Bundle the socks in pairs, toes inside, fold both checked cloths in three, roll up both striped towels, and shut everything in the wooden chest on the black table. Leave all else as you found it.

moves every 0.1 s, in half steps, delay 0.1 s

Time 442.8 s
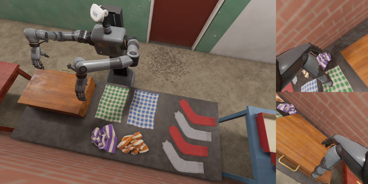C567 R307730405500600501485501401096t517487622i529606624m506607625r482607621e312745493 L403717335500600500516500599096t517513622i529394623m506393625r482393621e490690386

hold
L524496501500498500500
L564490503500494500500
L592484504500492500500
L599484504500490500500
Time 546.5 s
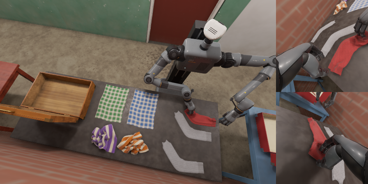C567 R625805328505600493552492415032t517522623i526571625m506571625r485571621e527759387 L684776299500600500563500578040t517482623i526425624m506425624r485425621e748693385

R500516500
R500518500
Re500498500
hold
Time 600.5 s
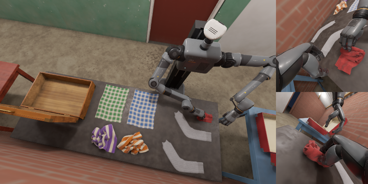C567 R649804312542589481580454462005t516533624i524555626m506554626r487550622e535757376 L684776299500600500563500578040t517482623i526425624m506425624r485425621e748693385

R468500518502498507500
R466500517503498505500
R466500517503500505500i498472486
R468500518502500507500
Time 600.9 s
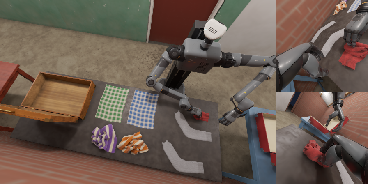C567 R642804316538591483582458461005t516533624i524554626m506554626r487550622e529753378 L684776299500600500563500578040t517482623i526425624m506425624r485425621e748693385

R468500518502500507500
R468500518503500505500
R469500516503500505500
R478496511506498512500
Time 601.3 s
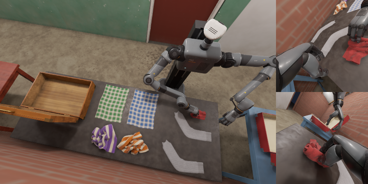C567 R635803320535592484584462460005t516533624i524554626m506554626r487550622e523749380 L684776299500600500563500578040t517482623i526425624m506425624r485425621e748693385

R493486505508496519500e496446456
R507478501511494522500e509438441
R512478497511494524500
R517480498511494524500
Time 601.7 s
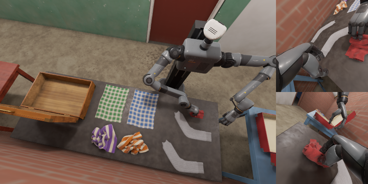C567 R634800320521597491589478461005t516533624i524554626m506554626r487550622e524738370 L684776299500600500563500578040t517482623i526425624m506425624r485425621e748693385

R520478498511494524500
R522480497511494524500t507545477m500484492
R525482497509496525500
R525486497509496525500
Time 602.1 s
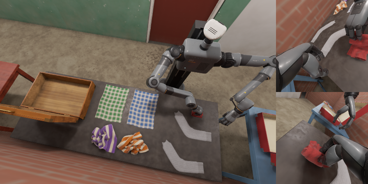C567 R638796320503600499593497463005t515532624i524553625m506553626r487549622e533729359 L684776299500600500563500578040t517482623i526425624m506425624r485425621e748693385

R528488497510494526500t508545476i498473486
R529490495510494526500i498472486m500484491
R531492496509494525500
R531496496507496523500
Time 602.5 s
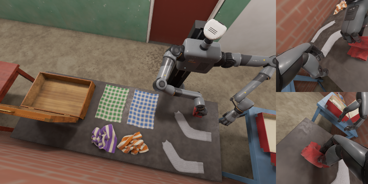C567 R644794319484599506593517467004t515532624i524553626m506553626r487549622e546722351 L684776299500600500563500578040t517482623i526425624m506425624r485425621e748693385

R531498496507496523500t508546476
R531502496509494525500m500483492
R532506495509494525500
R529510495509496525500
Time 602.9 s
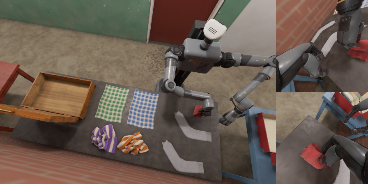C567 R650794318467594511589535472004t515532624i524552625m506553626r487549621e562719346 L684776299500600500563500578040t517482623i526425624m506425624r485425621e748693385

R528512497507496523500m500483491
R525514497507494523500
R522516497506494525500t508547475i498473486
R520518498506496525500
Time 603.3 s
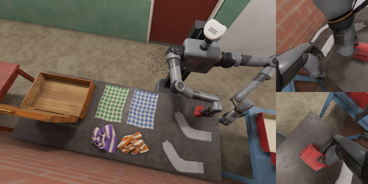C567 R654797317450585514582552478004t515532624i524552625m506553626r487549621e579719346 L684776299500600500563500578040t517482623i526425624m506425624r485425621e748693385

R517520498506496525500
R511522499506494525500
R507524501506494525500i498473486
R504518501503496518500
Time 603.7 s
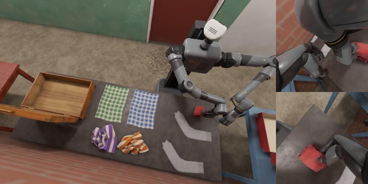C567 R657801317434573516571568483004t515532624i524552625m506553626r487549621e596722351 L684776299500600500563500578040t517482623i526425624m506425624r485425621e748693385

R504508501
hold
hold
hold
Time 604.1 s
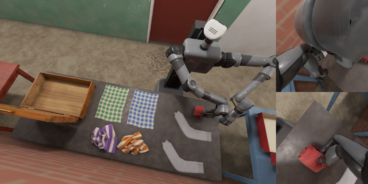C567 R657802317432571516569570484004t515532624i524552625m506553626r487549621e599723352 L684776299500600500563500578040t517482623i526425624m506425624r485425621e748693385

hold
hold
L510494487500492500500t500503500i500497500m500497500r500498500
L521486473500486500500
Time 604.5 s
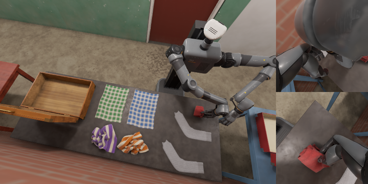C567 R657802317432571516570570484004t515532624i524552625m506553626r487549621e599723352 L685775298500600500561500579041t517482623i526425624m506425624r485424621e748693385

L525484469500484500500r500498500
L526484467500484500500
L523484467500486500500
L522482466500486500500
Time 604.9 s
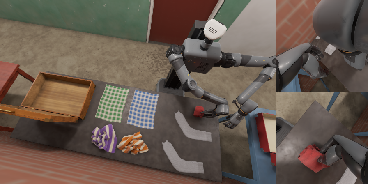C567 R657802317432571516570570484004t515532624i524552625m506553626r487549621e599723352 L691772291500600500552500586045t517484623i526422624m506422624r485423621e749695384

R499500502502500501500 L510480459500486500500
L495474452500486500500
L490472448500488500500
L489470450498488499500
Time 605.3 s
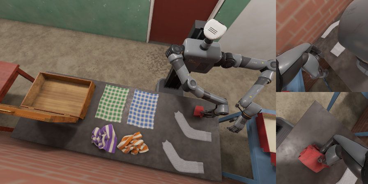C567 R657802317432571516569570484004t515532624i524552625m506553626r487549621e599723352 L691767282499600501543500590045t517484623i526422624m506422624r485423621e749705379

R498500499 L487470449498488499500
L487470449500488500500
L489472450500490500500
L489474453498490499500
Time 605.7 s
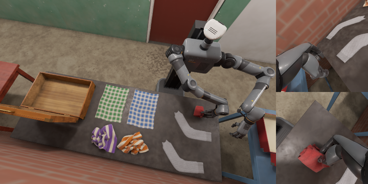C567 R657802317432571516569570484004t515532624i524552625m506553626r487549621e599723352 L689760271499600500535500594045t517484623i526422624m506422624r485423621e746714370

L492484471
hold
hold
hold
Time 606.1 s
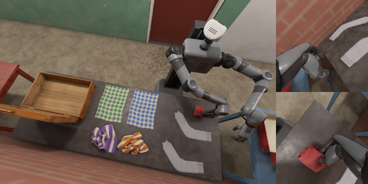C567 R657802317432571516569570484004t515532624i524552625m506553626r487549621e599723352 L688758267500600500533500595045t517484623i526422624m506422624r485423621e744716367

Rt508546477
Rt506535485i499483492m500491494r500504500
Rt503511495i500502498m500506498r499513500
Rt502494499i501516500m500517500r498517500
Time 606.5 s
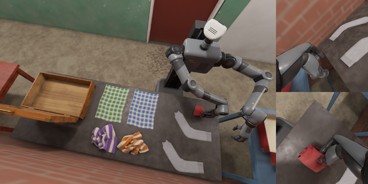C567 R657802317432571516569570484005t515533624i524553626m506555626r487553621e599723352 L688758267500600500533500595045t517484623i526422624m506422624r485423621e744716367

Rt502491499i501514499m500514499
Rt502489500i501515498m500512498r499510500
Ri501508499m500504499
Rt500498500i500503500m500501500
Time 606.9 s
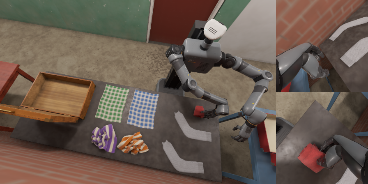C567 R657802317431571516569570484030t517524623i526570624m506570624r486568621e599723352 L688758267500600500533500595045t517484623i526422624m506422624r485423621e744716367

Rt500501500i500499501
Rt500506500i500501501m500501500r500498500
Rt500511498i500499499m500499499
Rt501515497i500496499m500498499
Rt501511498r500499500
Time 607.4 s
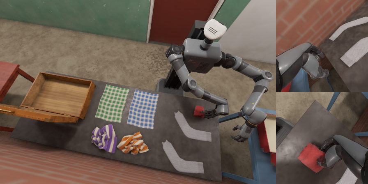C567 R657802317431571516569570484023t517530622i526570624m506570624r486567621e599723352 L688758267500600500533500595045t517484623i526422624m506422624r485423621e744716367

Rt500505499i500498500r500499500
Rt500500501m500499500r500498500
Rt499497501r500497500
Rt500497501i500501500
Rt500497501
R503498500498500496500i500501501m500500501
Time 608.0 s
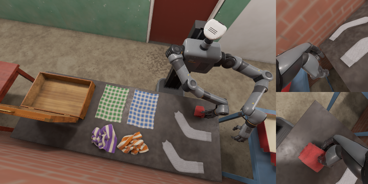C567 R657802317431571516569570484017t517534622i525568624m506567624r486564621e599723352 L688758267500600500533500595045t517484623i526422624m506422624r485423621e744716367

R506492499497500490500t500498501i500501501
R508486499497500488500t500498500
R511484499497500488500t500499500m500499500r500499500e479484491
R511482499497500485500
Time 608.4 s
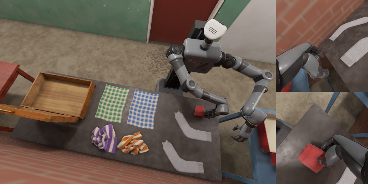C567 R659800316436576515574565483021t517531623i526569625m506568625r486564621e595721350 L688758267500600500533500595045t517484623i526422624m506422624r485423621e744716367

R504476498495502478500
R498472499493504474500r500499500
R493472499493504474500
R494472501494504472500t500494501i500499500m500501500r500505500
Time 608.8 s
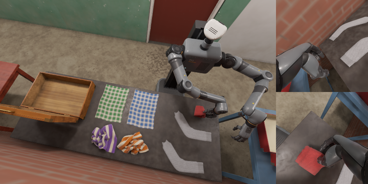C567 R660796316450586512583552479020t517531623i526569625m506567625r486563621e582718346 L688758267500600500533500595045t517484623i526422624m506422624r485423621e744716367

R497472500494504472500t500493501i500500499m500502500r499507500
R492474501493506474500i500501500
R480474502491510475500i500501500e429490500
R472474503491514475500e422492505
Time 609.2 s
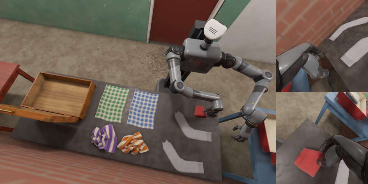C567 R659790316468595508591533474028t517525624i526569624m506569625r485569621e567717346 L688758267500600500533500595045t517484623i526422624m506422624r485423621e744716367

R469472504491516475500
R471474505491516475500
R471474505492516478500
R471474505492516478500
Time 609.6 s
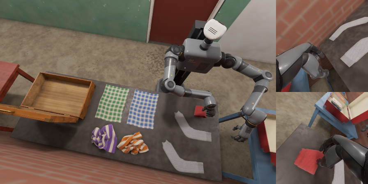C567 R653785317487599504591514461028t517524624i526569625m506569625r485570621e551718349 L688758267500600500533500595045t517484623i526422624m506422624r485423621e744716367

R469474504491516475500
R473480504493514479500
hold
hold
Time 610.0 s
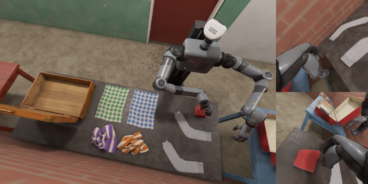C567 R648780318503600500587497452028t517524624i526569625m506569625r485570621e540721354 L688758267500600500533500595045t517484623i526422624m506422624r485423621e744716367

R501502498
R500500500
R484496498500504500500t500496500i500504500m500505500r500504500 L491500495500498500500t500499500r500502500
R456490491500510500500t500490500i501509500m500510500r499509500 L473500486500496500500t500493500i500503500m500501500
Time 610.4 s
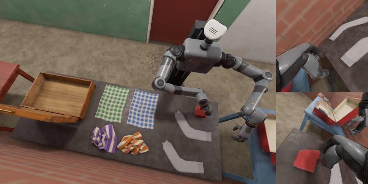C567 R648780318502600500587498451029t517524624i526570625m506569625r485570621e539721354 L688758267500600500532500595045t517484623i526422624m506422624r485423621e743716366

R434486483500514500500t500487500i501513500m500513500r499513500 L461502479500494500500t500498500i500501500
R427484480500514500500m500510500e449478529 L455504477500494500500t500495500i500502500
R428482481500514500500 L456504475t501487498i499507499m500504499
R431482481500516500500 L457502476500496500500t500499500i500501500m500500501
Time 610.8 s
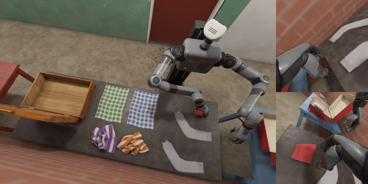C567 R634777314503600499582497443054t517512624i527582625m506582625r484582621e528717360 L680759262500600500529500596039t517480623i526424624m506423624r485424621e738722359

R431482481502516501500 L459504478500494500500t499504500m500501500
R428482481502514501500 L456504478498494499500t499508501
R428484481500514500500 L455504477498494499500
R428484481500516500500 L456504475500494500500
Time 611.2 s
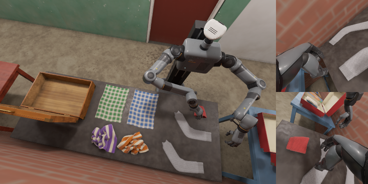C567 R619773310503600499575498434055t517511624i527583625m506583625r484583621e519714368 L671760257500600500525500597039t517480623i526425624m506425624r485424621e731725351

R428484481502516501500e468470534 L457504476500494500500
R429482480502516501500 L457504476e464506471
R432484476500514500500 L459504480497496500500e467502474
R436494472500514500500 L466508485497494500500
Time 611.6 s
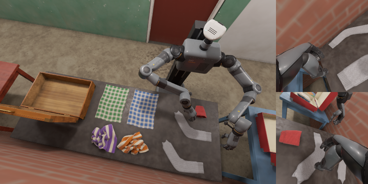C567 R604769306503600499566498425056t517511624i527583625m506583625r484583621e512708375 L661761251500600501521499598039t517481623i526425624m506425624r485424621e723727345

R438506466500514500500 L469516491499494502500
R440506463498512499500 L470512489497496500500
R440506463498514499500 L472514490497496500500
R440506463498514499500 L471514492497496500500
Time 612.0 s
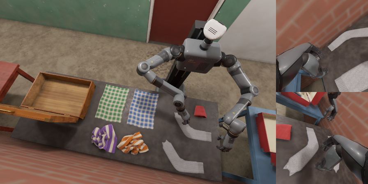C567 R591770298503600499559497419056t517511624i527583625m506583625r484583621e509707380 L655763249500600499518501598039t517481623i526425624m506425624r485424621e718729342

R440506463498514499500 L471514492497496500500
R440506463498514499500 L469514494497496500500
R440506463498514499500 L471514492497496500500
R440506463498512499500 L472514490497496500500
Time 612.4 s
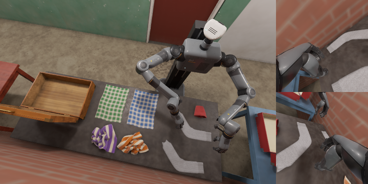C567 R578771290504600497550495414056t517511624i527583625m506583625r484583621e508708382 L648766247500600497515503599039t517481623i526425624m506425624r485424621e713732339

R451504471498510499500 L475512493499496502500
R474502484497506500500 L487506497
hold
hold
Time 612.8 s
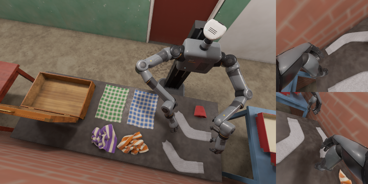C567 R569772285505600496545494411056t517511624i527583625m506583625r484583621e508708382 L644769246499600497512503599039t517481623i526425624m506425624r485424621e710733338

hold
hold
hold
B508500500
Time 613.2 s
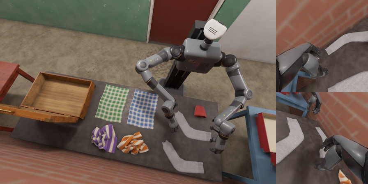C567 R570772285504600496545494411056t517511624i527583625m506583625r484583621e508708382 L644768246499600497512503599039t517481623i526425624m506425624r485424621e710733338

B522500500
B536500500
R497508490 L499510489501500498500 B546500500
B550500501
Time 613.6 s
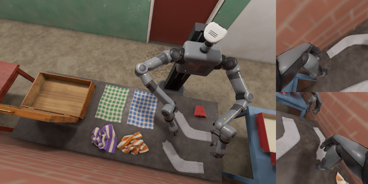C567 R568772272504600495545494411056t517511624i527583625m506583625r484583621e505708369 L642768233499600496512504599039t517481623i526425624m506425624r485424621e708733325

L498500499 B547500501
B538500500
B523500500
hold
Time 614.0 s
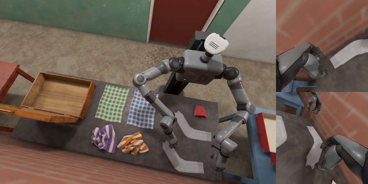C567 R565773255504600496545494411056t517511624i527583625m506583625r484583621e503708353 L639769216500600497512503599039t517481623i526425624m506425624r485424621e705733309

hold
hold
hold
hold
